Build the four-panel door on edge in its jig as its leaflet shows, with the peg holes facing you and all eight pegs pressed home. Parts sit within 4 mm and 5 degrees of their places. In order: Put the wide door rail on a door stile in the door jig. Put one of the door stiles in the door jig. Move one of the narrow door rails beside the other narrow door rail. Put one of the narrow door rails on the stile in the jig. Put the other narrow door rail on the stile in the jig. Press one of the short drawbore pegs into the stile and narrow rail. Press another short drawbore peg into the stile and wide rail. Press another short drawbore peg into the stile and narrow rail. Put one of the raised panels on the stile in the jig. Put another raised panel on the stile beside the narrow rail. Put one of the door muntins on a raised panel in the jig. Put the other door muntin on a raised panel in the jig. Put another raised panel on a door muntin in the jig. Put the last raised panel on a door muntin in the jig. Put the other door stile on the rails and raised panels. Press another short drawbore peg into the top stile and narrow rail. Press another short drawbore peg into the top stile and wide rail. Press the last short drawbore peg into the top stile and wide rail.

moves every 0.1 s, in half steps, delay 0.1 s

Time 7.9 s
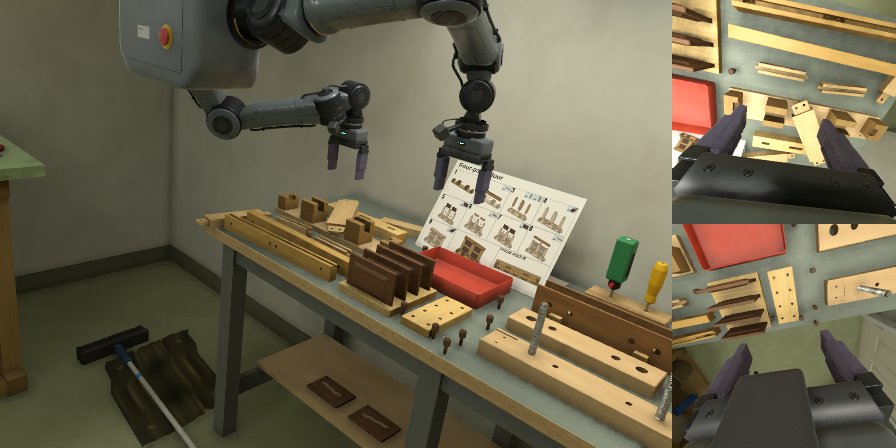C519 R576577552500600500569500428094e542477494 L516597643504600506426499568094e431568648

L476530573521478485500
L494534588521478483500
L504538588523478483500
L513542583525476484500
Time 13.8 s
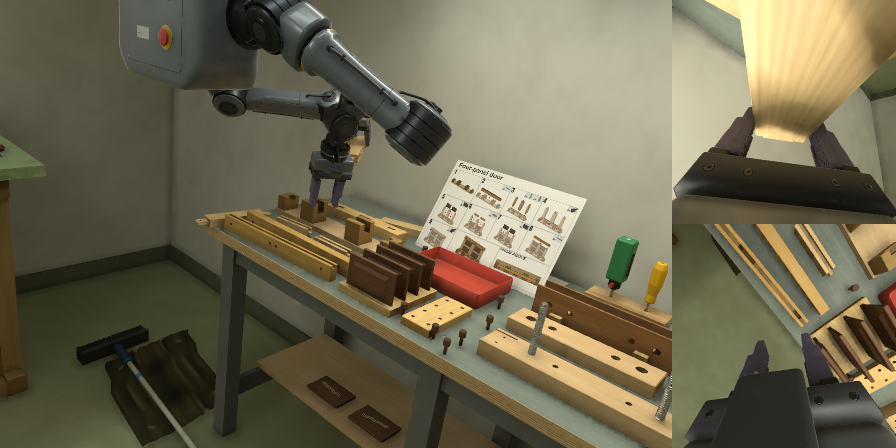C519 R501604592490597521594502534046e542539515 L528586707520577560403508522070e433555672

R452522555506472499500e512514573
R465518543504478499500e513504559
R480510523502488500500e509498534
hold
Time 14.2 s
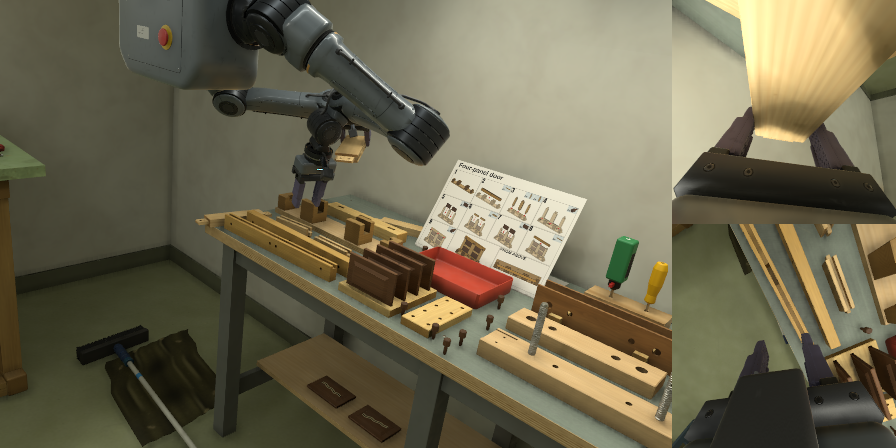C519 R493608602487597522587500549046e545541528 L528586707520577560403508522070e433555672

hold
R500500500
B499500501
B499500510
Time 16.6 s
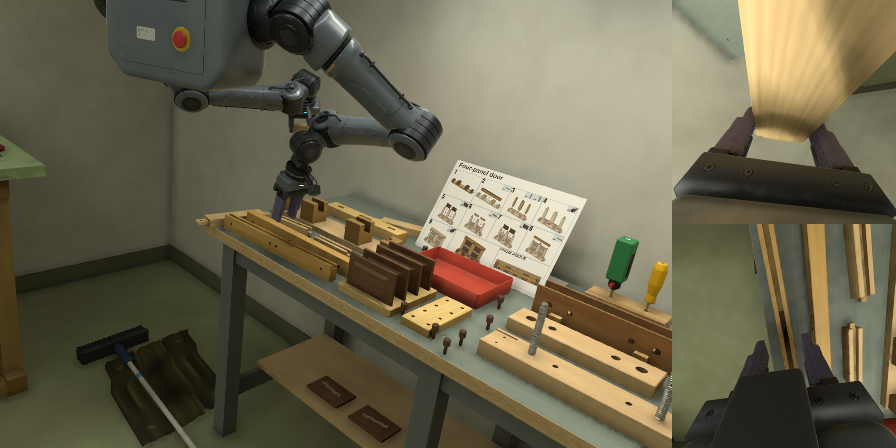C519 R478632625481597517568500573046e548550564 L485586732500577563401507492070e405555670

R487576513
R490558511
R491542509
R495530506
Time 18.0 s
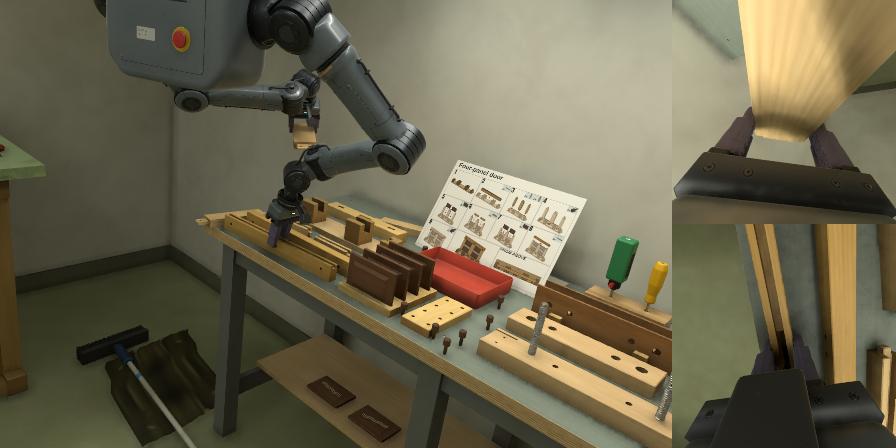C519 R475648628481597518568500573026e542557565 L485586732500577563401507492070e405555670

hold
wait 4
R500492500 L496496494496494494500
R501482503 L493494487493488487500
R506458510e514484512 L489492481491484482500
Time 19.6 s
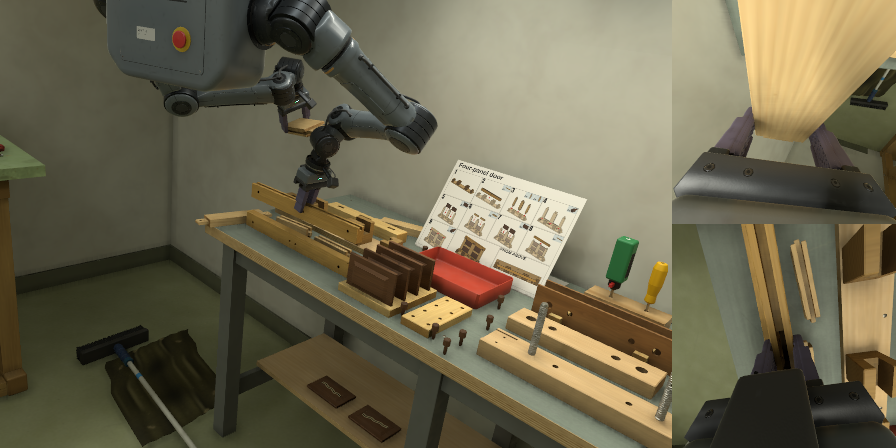C519 R495625650481597518570500572026e549546577 L478580720515585550423542452070e397559670

R567476572500504500500e506472537 L488488476490478475500e475514492
R567480572 L487486478488478474500e474520485
R566484569503502499500 L489486477488478474500e477520484
R557492560 L489488477488478474500e479518485
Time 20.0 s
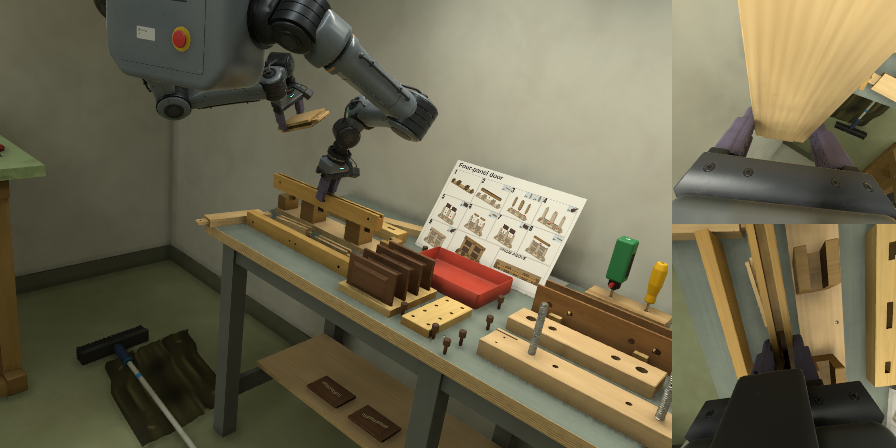C519 R510621666481597518571500570026e549541586 L475578715523585547442551437070e391563667

R546502547501502498500 L489488477489478472500e479518480
R529514530 L489486477491478473500e480516481
R516520517500502500500 L489484477490476475500e480516481
R508514506 L489486477488478474500
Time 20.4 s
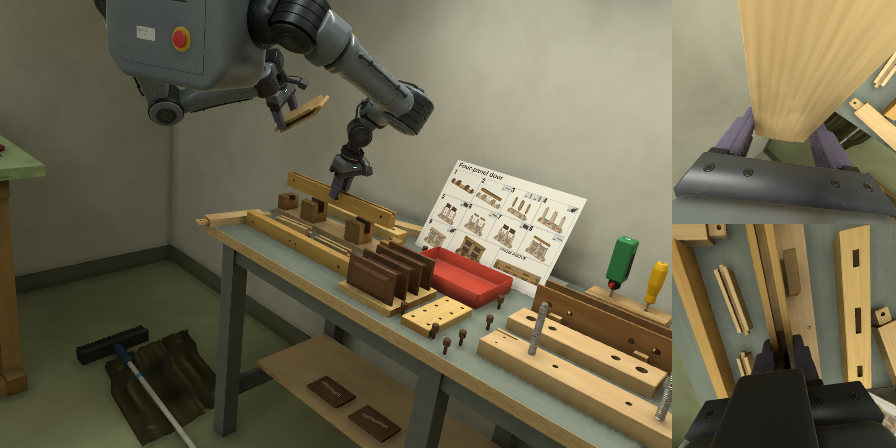C519 R517624673482597519572500570026e547540591 L473575710532583545465554424070e387567664

L489486477488478474500
L492484476488478474500e482518478
L491484478491478473500e482520473
L492486476491478473500e485516472
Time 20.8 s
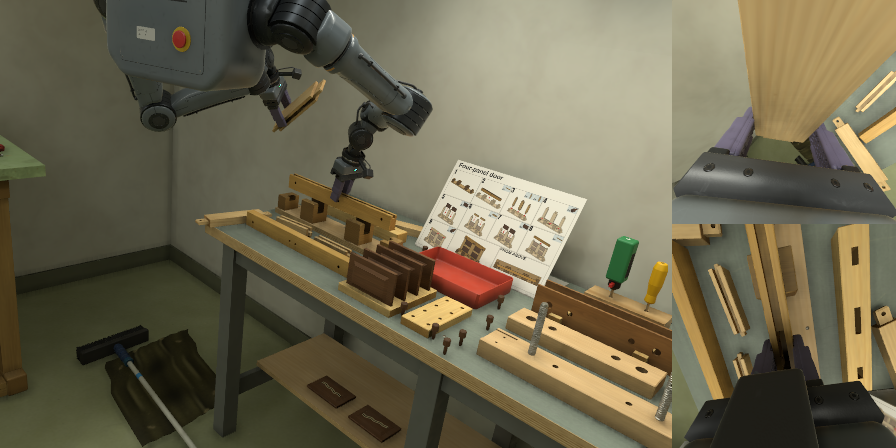C519 R518625673482597519572500569026e547540591 L470572704541580544490552415070e383571658

L492484476488478474500e484516470
L493482479488478474500e484516474
L494484477490478475500e484514474
L494484477491478473500e484512474
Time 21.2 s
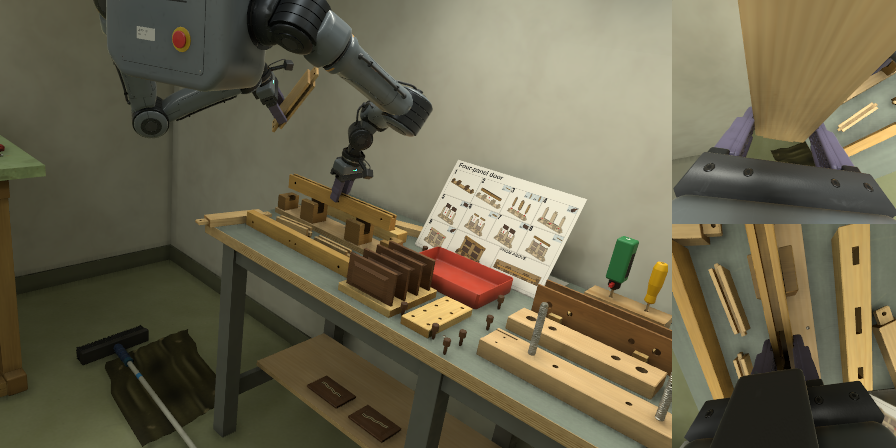C519 R517625673482597519572500569026e547540591 L469568699549575545514544412070e379574653

L496482476489478472500e485508481
L501482476488478474500e484506487
L504482479490476475500e483504489
L512482481491478473500e496502491
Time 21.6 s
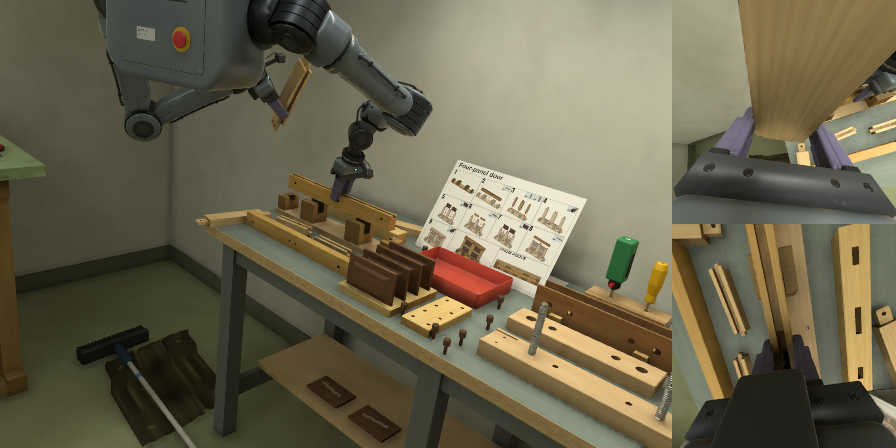C519 R518625673482597519572500569026e547540591 L468565694555568549538532413070e375575650

L521484486491478473500e510506485
L528490494488478474500e530516459
L530492502488478474500e552526414
L531496505491478473500e564526378
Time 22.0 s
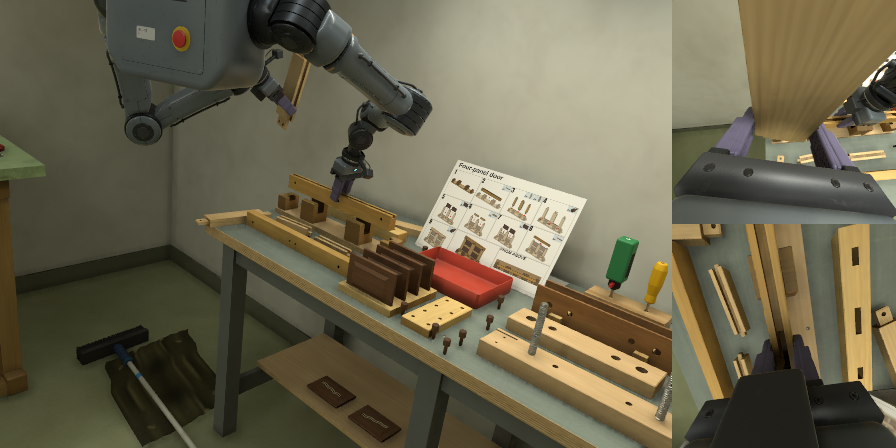C519 R517625673482597519572500569026e547540591 L474562693559561553557514419070e382578640

L527500509492478476500e557516377
L520500510494482481500e541508409
L513498506496488487500e524502443
L507500504499494493500e508500470
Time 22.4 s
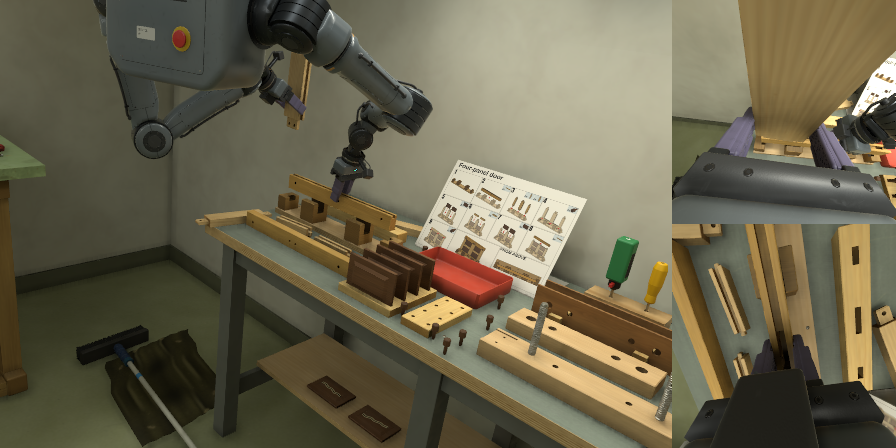C519 R518625673482597519572500569026e547540591 L478562694560555558569500427070e392580620

Le499500488
hold
hold
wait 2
L502496501
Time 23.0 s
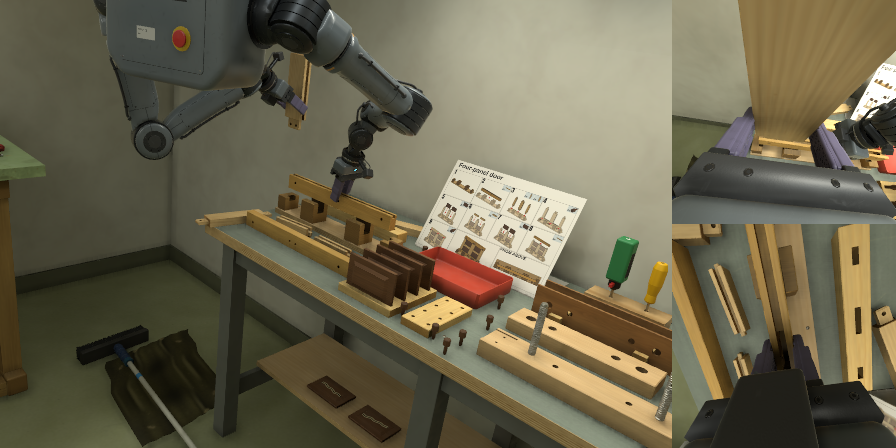C519 R517625673482597519572500569026e547540591 L479562694560555558569500428070e392580618

hold
hold
hold
hold
R502500501508500493500
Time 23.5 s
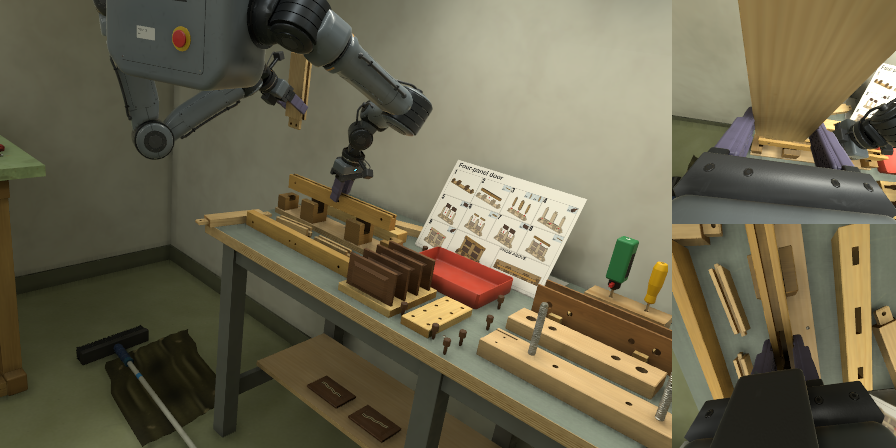C519 R517625673482597519572500569026e547540591 L479562694560555558569500428070e392580619

R503504499513500487500
R503506495514498485500
R501504498513498487500
R499504497509500491500
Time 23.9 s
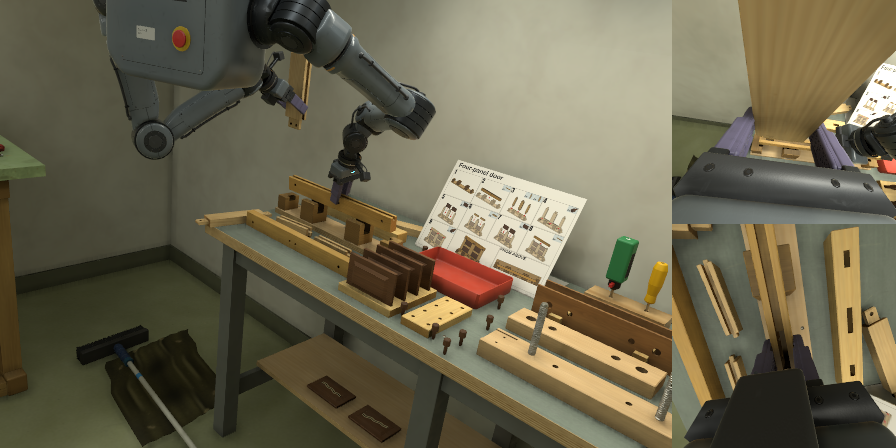C519 R518626673492596528571485569026e549542585 L479562694560555558569500428070e392580619

R499506497
R498506499
R496502498
R496500498498500504500
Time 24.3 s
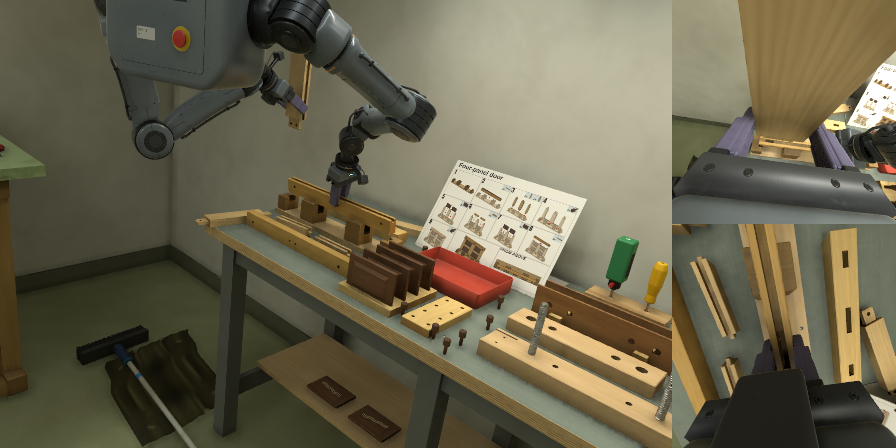C519 R517627672494595530571483569026e549542584 L479562694560555558569500428070e392580619

R498504499491500509500
R500506500487500513500
R500506500487500512500
R500508500489500508500 L499500497
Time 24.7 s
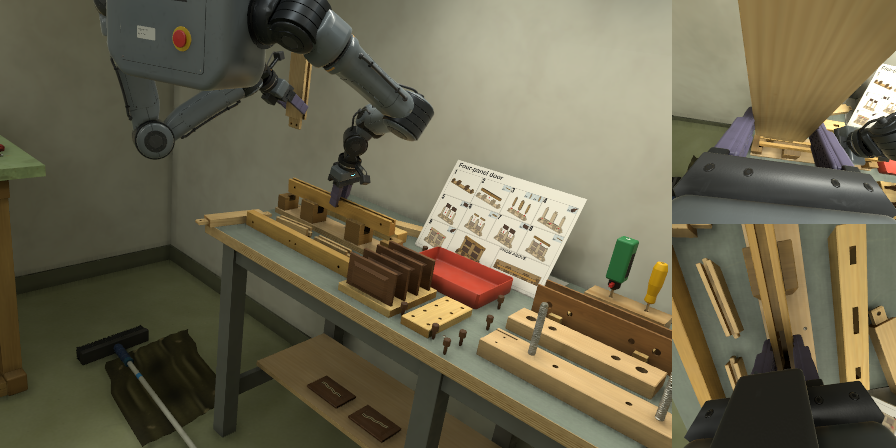C519 R518629673486596523572494569026e547542588 L479562695560555558569500428070e392580619

R500508500492500507500
R500508500493500505500
R500510500
R500510500498500499500
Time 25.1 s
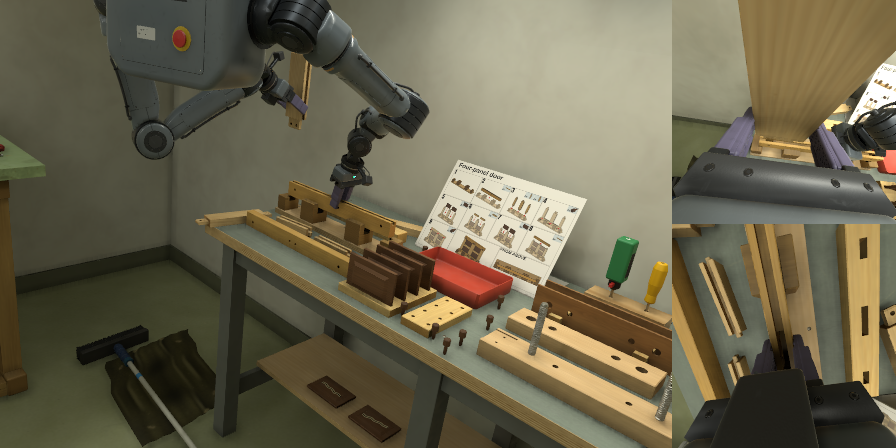C519 R518631673483597518572500570026e545542592 L479562694560555558569500428070e392580619

R498506504
R495504506498500499500
R495502506500500500500
R498504504504500502500
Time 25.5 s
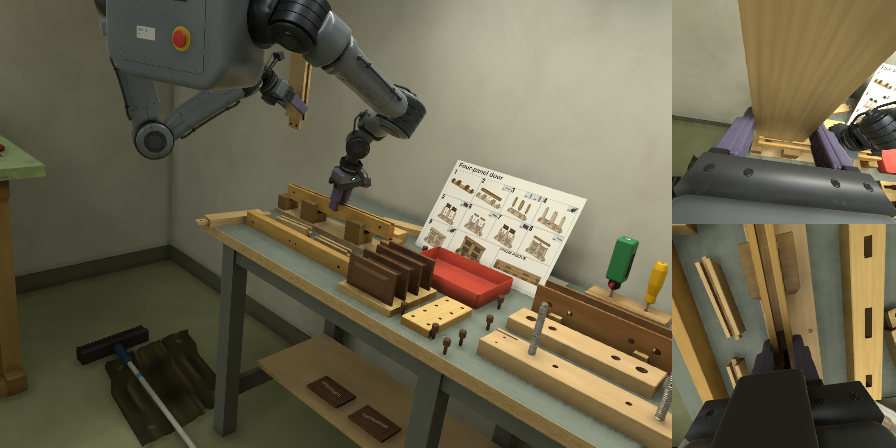C519 R517632673483597517572500570026e544543593 L479562694560555558569500428070e392580619

R499508502
R501508503
R502510501502500501500
R500510500
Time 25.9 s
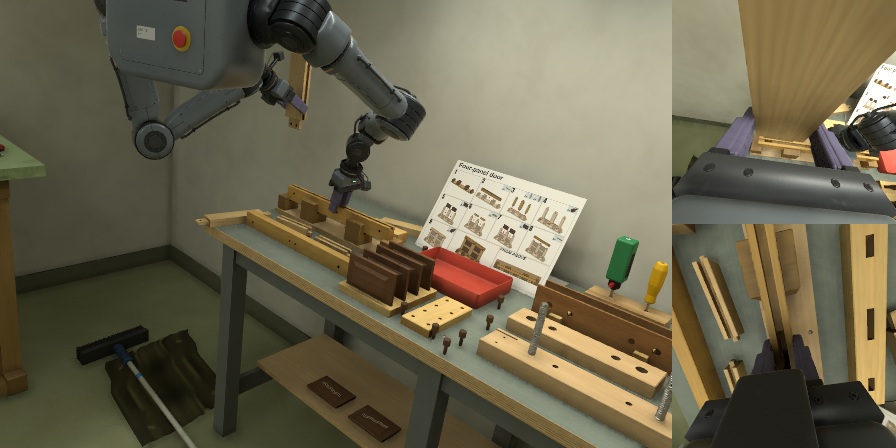C519 R517635673482597519572500570026e544544592 L479562694560555558569500428070e392580619

R501508498
hold
hold
R500502500500500500514 L469504509501488498500
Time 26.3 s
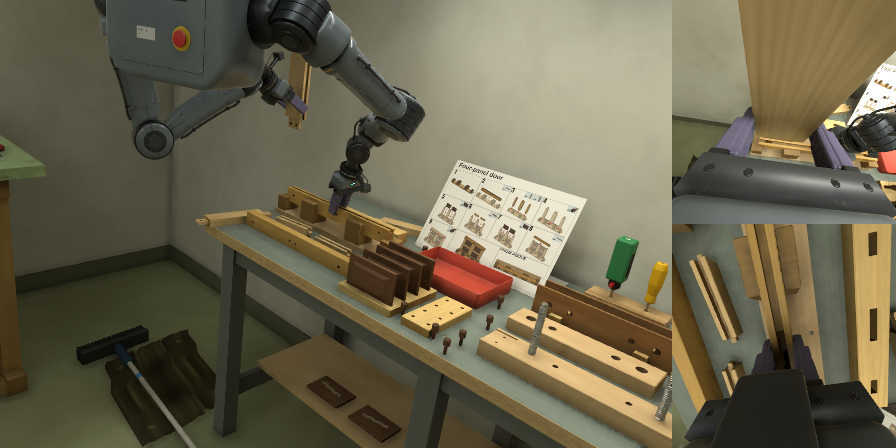C519 R517636673482597519572500570026e544544592 L479562694560555558569500428070e392580619

R500498500500500500512 L436508521501474498500e480504521
R504482497 L417510528500468500500e496502500
R507464495 L409510530499464502500e521496454
R511458492 L405514528499460502500e518494446
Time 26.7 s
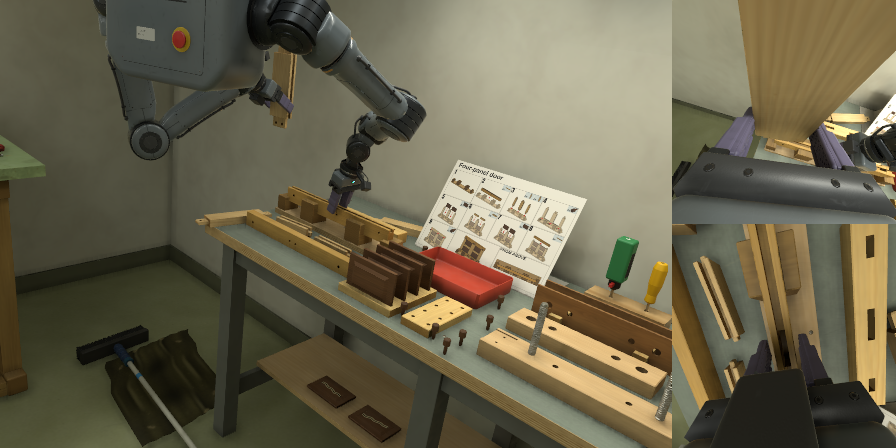C519 R518631673482597519572500570040e545543591 L462564700546554570584499445070e391580616

R509460491 L402514529501460503500e502498470
R508462493506506501500 L399512532502460501500e495502484
R513462491513514502500 L400512530500462500500e494502490
R524460483517520502500 L402514527500462500500e498500490
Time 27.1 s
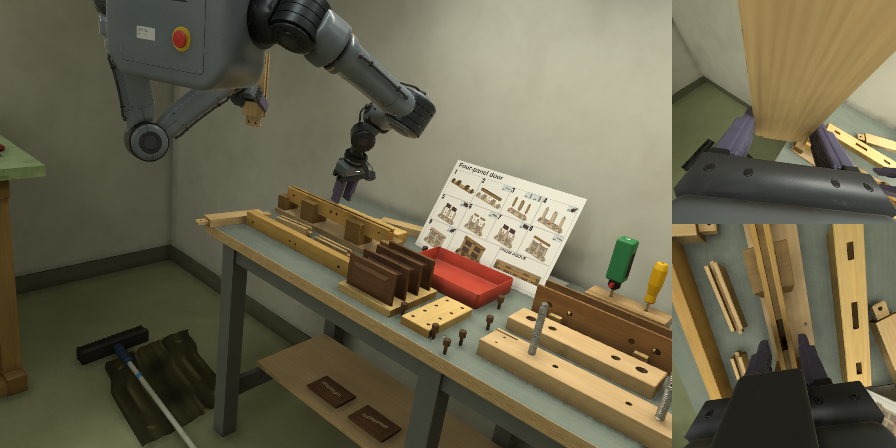C519 R520623671483596524575497566038e550540584 L440567707524554581596499472070e389580611

R532456480521526504500 L403512528502462501500e502496483
R538456477522528505500 L414510524502464501500e505498489
R542456474523526503500 L428508518500472500500e505498498
R543458472523526503500 L458504512499484502500e504498502
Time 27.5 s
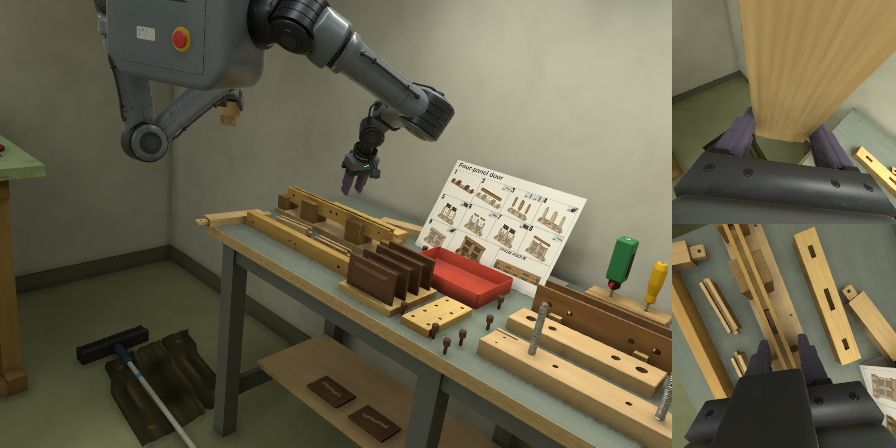C519 R529613666488590543587489548038e557537565 L422570712503554584600499497070e390580609

R544458471525528504500 Le502498501
R546460471525528504500 L500500500502498501500
R544460471523526503500
R544460471523526503500
